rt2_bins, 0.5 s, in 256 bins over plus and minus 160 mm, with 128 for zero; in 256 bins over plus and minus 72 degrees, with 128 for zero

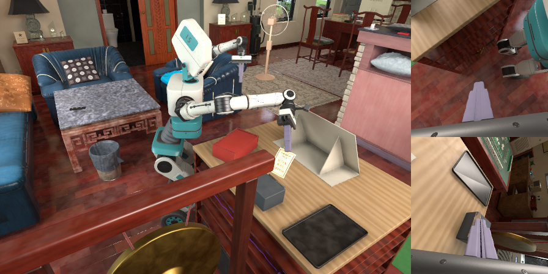R 522 -601 1042, -10 -80 -59, -48 -48 74, 0. L 402 204 1059, 0 -31 -95, -100 0 0, 0. Base. Camera 174 -1527 1680, -1 85 -53, 100 1 0

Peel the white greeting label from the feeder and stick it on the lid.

0 124 213 132 128 136 188 255 128 128 128 128 128 128 253 128 128 128
